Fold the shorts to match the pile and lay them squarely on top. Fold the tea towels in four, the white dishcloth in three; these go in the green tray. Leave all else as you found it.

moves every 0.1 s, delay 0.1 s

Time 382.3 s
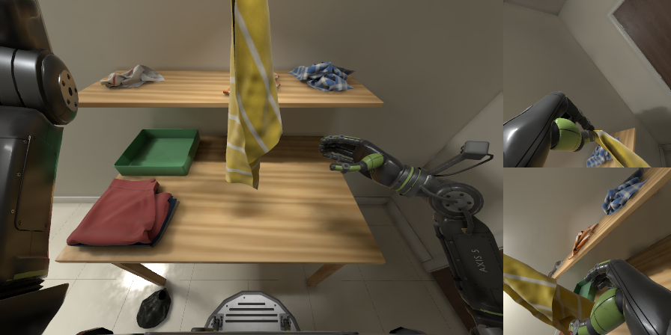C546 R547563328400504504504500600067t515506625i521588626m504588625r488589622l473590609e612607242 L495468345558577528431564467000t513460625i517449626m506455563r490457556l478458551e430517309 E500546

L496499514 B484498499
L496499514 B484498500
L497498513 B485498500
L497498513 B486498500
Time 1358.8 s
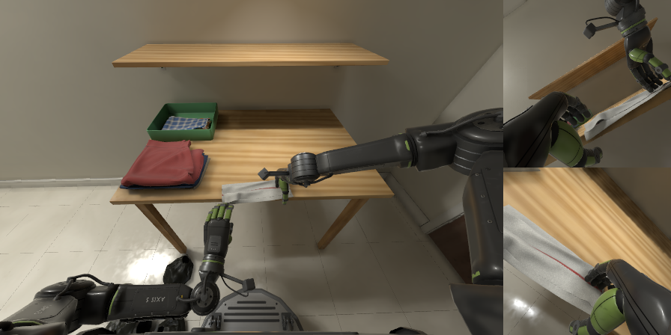C546 R529627346502599485491515598068t515505625i521588625m504588625r487588621l472591609e596539307 L483628324512552584502585447052t515487624i521420625m504420626r487419622l472417610e402612264 E500546

R500501494
R500500494500502500500i500501501
R501500494499502500500
R500501495499502500500
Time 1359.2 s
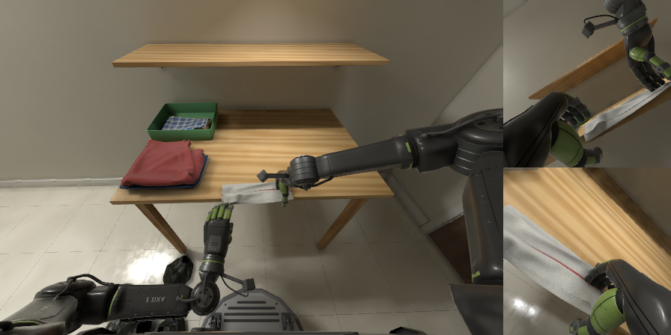C546 R529627344501599485494515599068t515505625i521588625m504588625r487588621l472591609e596539307 L483628324512552584502585447052t515487624i521420625m504420626r487419622l472417610e402612264 E500546

R500501495499502500500
Ri500499500
hold
hold
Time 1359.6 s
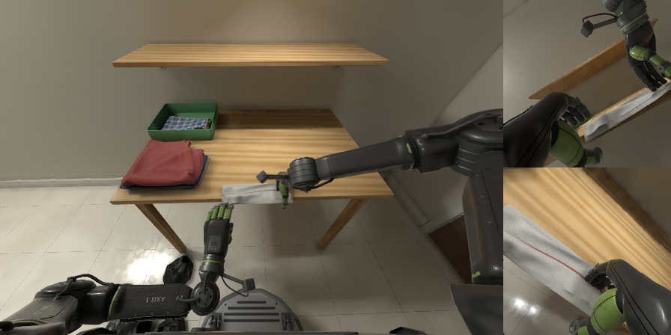C546 R529627343501599485496515599068t515505625i521588626m504588625r487588621l472591609e596539307 L483628324512552584502585447052t515487624i521420625m504420626r487419622l472417610e402612264 E500546

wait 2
R500501497
R500501496500501500500
R500501495
R500500495499501500500i500499500
R500500495
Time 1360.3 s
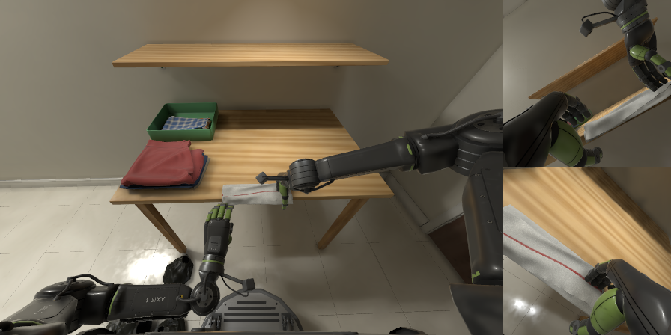C546 R529627341501599485497515599068t515505625i521588626m504588625r487588621l472591609e596539307 L483628324512552584502585447052t515487624i521420625m504420626r487419622l472417610e402612264 E500546

R500501496499501500500
R500501496
R500500495i500499500
hold
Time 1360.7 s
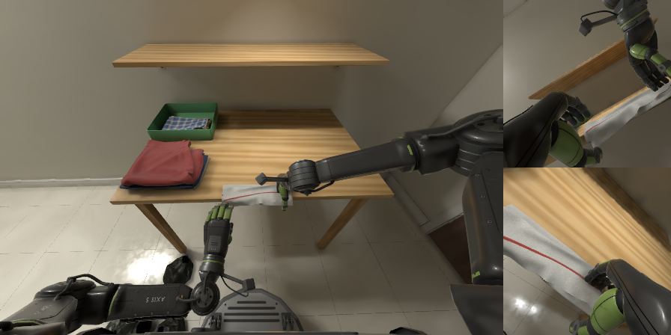C546 R529627340500599485498515599068t515505625i521588626m504588625r487588621l472591609e596539307 L483628324512552584502585447052t515487624i521420625m504420626r487419622l472417610e402612264 E500546

R500501498500501500500i501499500
Ri501499500
R500501499499500500500i500499500
Ri500499500
